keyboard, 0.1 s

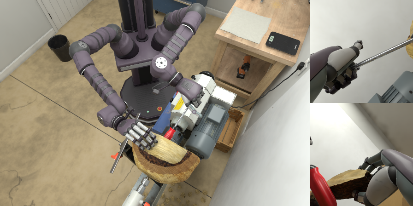R -35 751 235, 75 24 -62, 22 -97 -11, 26, tips 12 20 139, 23 63 141, 4 60 141, -13 55 136, -28 57 121. L 163 783 395, 50 83 -23, -57 52 64, 0, tips 59 -114 86, 22 -40 57, 5 -38 54, -12 -35 47, -29 -39 50. Camera 2053, -3 88 48, 100 3 0

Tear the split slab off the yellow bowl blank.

R> r1 x15
